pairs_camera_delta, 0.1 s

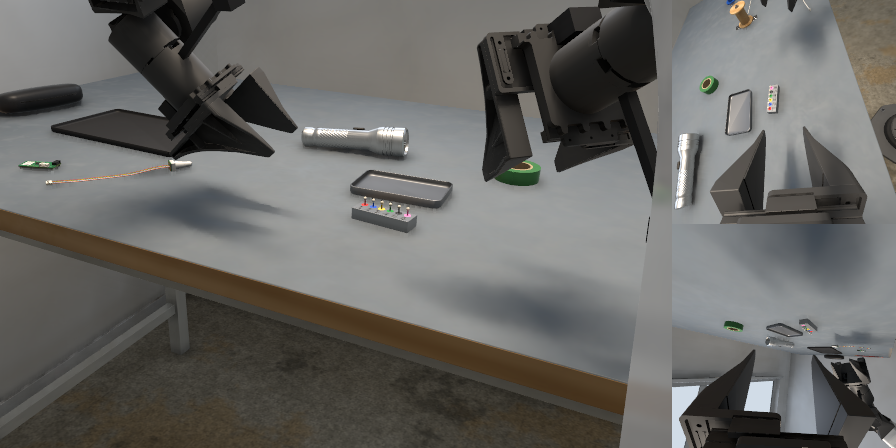R 173 -51 558, -28 20 94, -94 13 -31, 75. L -65 -97 671, 68 70 19, -41 59 -70, 50. Camera 1085, 3 -91 -40

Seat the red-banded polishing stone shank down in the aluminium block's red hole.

R: position x=+0 y=+0 z=+0 | L: position x=-11 y=+3 z=-5 rotation rx=-0.4 ry=+0.0 rz=+0.3
